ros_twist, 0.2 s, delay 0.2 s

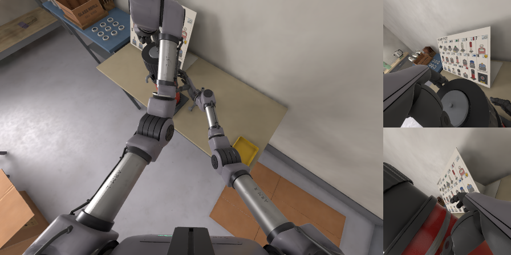R 698 112 205, 12 99 -1, 99 -12 0, 96, tips 15 -32 111, 28 126 111, 5 126 112, -18 126 108, -44 120 88. L 704 157 405, 3 1 -100, -90 -44 -3, 96, tips 15 12 123, 26 -105 125, 5 -106 125, -11 -40 66, -27 -38 60. Base. Camera 214 1 789, 35 1 -94, 2 -100 0

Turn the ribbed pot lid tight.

right_twist: {linear: {x: 0.000, y: 0.000, z: 0.000}, angular: {x: 0.00, y: 0.00, z: 0.00}}
right_gripper: {position: 0.096}
right_thumb: {thumb_x: 0.000, thumb_y: 0.000, thumb_z: 0.000}
right_index: {index_x: 0.000, index_y: 0.000, index_z: 0.000}
right_middle: {middle_x: 0.000, middle_y: 0.000, middle_z: 0.000}
right_ring: {ring_x: 0.000, ring_y: 0.000, ring_z: 0.000}
right_little: {little_x: 0.000, little_y: 0.000, little_z: 0.000}
left_twist: {linear: {x: 0.002, y: -0.003, z: -0.004}, angular: {x: 0.00, y: -0.01, z: 1.40}}
left_gripper: {position: 0.096}
left_thumb: {thumb_x: 0.000, thumb_y: 0.000, thumb_z: 0.000}
left_index: {index_x: 0.000, index_y: 0.000, index_z: 0.000}
left_middle: {middle_x: 0.000, middle_y: 0.000, middle_z: 0.000}
left_ring: {ring_x: 0.000, ring_y: 0.000, ring_z: 0.000}
left_little: {little_x: 0.000, little_y: 0.000, little_z: 0.000}
cmd_vel: {linear: {x: 0.000, y: 0.000}, angular: {z: 0.00}}
